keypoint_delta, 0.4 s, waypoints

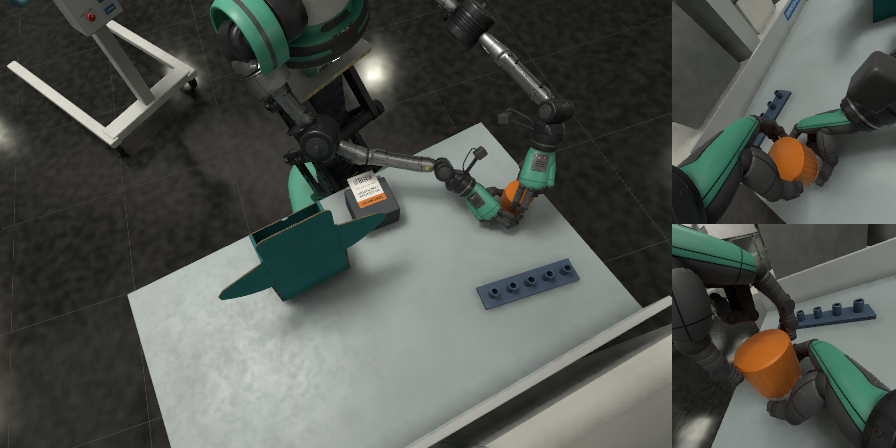R 377 1074 559, 80 57 18, 22 0 -98, 56, tips 16 12 124, 24 83 125, 7 84 125, -10 43 56, -22 42 51. L 376 999 558, 0 100 0, 27 0 96, 66, tips 16 -7 124, 24 -87 125, 6 -88 125, -10 -41 57, -22 -41 52. Base. Camera 1099, -8 89 44, 100 9 0

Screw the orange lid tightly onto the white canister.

R500500501504499485497499513t500538490i498479497m499480496r500500500l501499501 L500500498490500507510500493t500501500i500498500m500498500r501501501l501501500 B500500500
